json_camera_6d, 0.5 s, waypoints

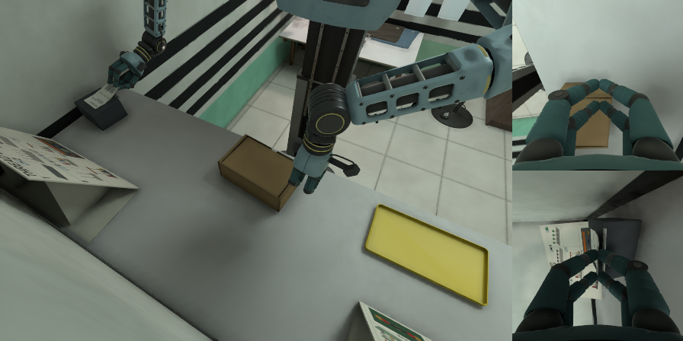R -518 -319 905, -58 79 -17, 20 34 92, 0, tips 18 -5 131, 19 7 131, -19 6 130, -19 -8 130. L 120 30 593, -1 59 80, -59 65 -48, 0, tips 19 9 130, 19 -5 130, -19 -3 131, -19 10 131. Base. Camera 653, -1 -57 -82
{"right": {"position": [-0.518, -0.319, 0.905], "rotation": [-0.787, -0.503, 0.357, 0.197, 0.343, 0.918], "gripper": 0.000, "thumb": [0.018, -0.005, 0.131], "index": [0.019, 0.007, 0.131], "middle": [-0.019, 0.006, 0.130], "ring": [-0.019, -0.008, 0.130]}, "left": {"position": [0.120, 0.030, 0.593], "rotation": [0.808, 0.477, -0.347, -0.590, 0.647, -0.483], "gripper": 0.000, "thumb": [0.019, 0.009, 0.130], "index": [0.019, -0.005, 0.130], "middle": [-0.019, -0.003, 0.131], "ring": [-0.019, 0.010, 0.131]}, "base": [0.000, 0.000, 0.000]}

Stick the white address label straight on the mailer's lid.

{"right": {"position": [-0.516, -0.349, 0.865], "rotation": [-0.788, -0.502, 0.358, 0.197, 0.345, 0.918], "gripper": 0.000, "thumb": [0.018, 0.004, 0.127], "index": [0.019, -0.006, 0.125], "middle": [-0.019, -0.005, 0.125], "ring": [-0.019, 0.002, 0.126]}, "left": {"position": [0.121, 0.028, 0.592], "rotation": [0.808, 0.477, -0.347, -0.590, 0.647, -0.483], "gripper": 0.000, "thumb": [0.019, 0.007, 0.130], "index": [0.019, -0.001, 0.129], "middle": [-0.019, 0.000, 0.129], "ring": [-0.019, 0.007, 0.130]}, "base": [0.000, 0.000, 0.000]}
